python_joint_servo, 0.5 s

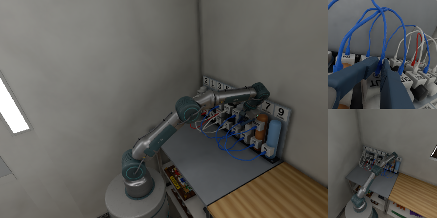R joints 14 46 49 23 93 -13, 702 -69 202, -2 41 -91, 3 91 41, 12. Torso joints 38. Base. Camera -55 -765 867, 33 82 -48, 89 -43 -13
arm.servo_j([0.247, 0.796, 0.851, 0.402, 1.616, -0.225])
arm.gripper.move(0.012)
torso.move(0.038)
base.move(0.000, 0.000, 0.000)

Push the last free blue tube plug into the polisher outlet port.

arm.servo_j([0.248, 0.802, 0.841, 0.404, 1.612, -0.227])
arm.gripper.move(0.009)
